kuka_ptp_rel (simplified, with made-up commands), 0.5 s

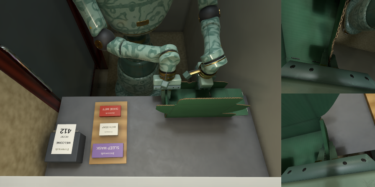R joints 32 -6 -49 80 25 -108 99, 493 -2 886, 48 -14 -86, -28 -96 0, 9. L joints 32 13 -29 86 73 -132 -30, 464 169 874, -1 -1 -100, -96 28 0, 3. Torso joints 415. Base. Camera 761 -179 1597, -42 10 -90, 28 96 -2

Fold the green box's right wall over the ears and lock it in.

R: GRIP(4.4)
L: PTP_REL {A1 -0.02, A2 0.01, A3 0.01, A4 0.05, A5 0.02, A6 -0.04, A7 0.04}
L: GRIP(0.0)
